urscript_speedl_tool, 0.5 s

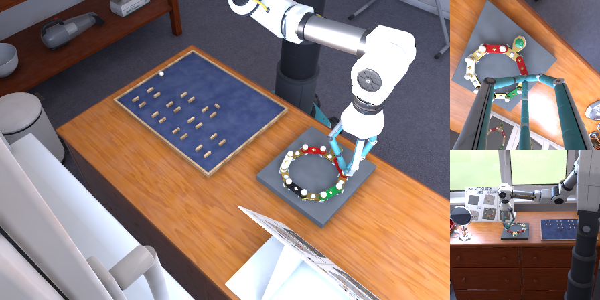R 265 777 573, 0 100 0, 79 0 -61, 1, tips 0 -6 200, 6 4 199, -7 4 200. Base. Camera 837, -2 78 63, 100 3 0

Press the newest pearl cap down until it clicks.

speedl(in_tool([0.000, 0.000, 0.016, 0.00, 0.00, 0.00]), a=5)
rq_move(255)
set_thumb([0.000, 0.010, -0.003])
set_index([-0.011, -0.006, -0.005])
set_middle([0.011, -0.006, -0.005])
set_base([0.000, 0.000, 0.000])
